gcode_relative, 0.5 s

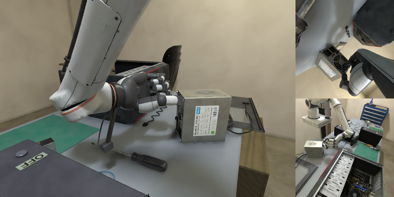R 422 464 145, 51 -86 1, 84 50 -21, 0, tips 24 53 155, 27 78 156, 9 63 96, -14 58 86, -30 57 78. Camera -50 318 314, 82 46 -33, 49 -87 -1

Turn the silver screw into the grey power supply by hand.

G91 G1 X0.3 Y-0.1 Z-1.7 A-27.7 B38.0 C-9.4 S0.8
M100 (thumb) 0.4 0.3 0.0
M100 (index) -0.7 3.1 0.3
M100 (middle) -0.4 -0.4 6.9
M100 (ring) 0.4 -0.7 6.5
M100 (little) -0.7 -1.0 5.3
